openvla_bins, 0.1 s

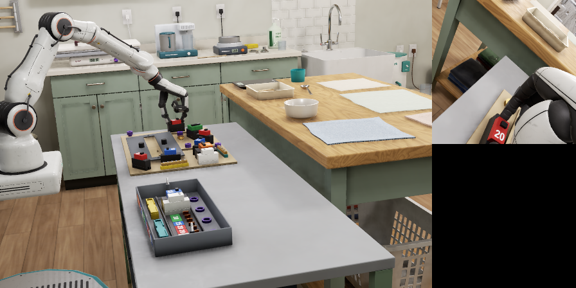R -176 -109 2383, 5 96 27, 93 -15 34, 24, tips 22 34 176, 21 97 178, 9 61 105, -14 57 94, -30 55 84. Base. Camera 605, -5 -96 -27

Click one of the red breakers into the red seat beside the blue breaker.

128 128 128 128 128 128 44 128 131 128 128 128 128 128 128 128 128 128 128 128 128 128 128 128 128
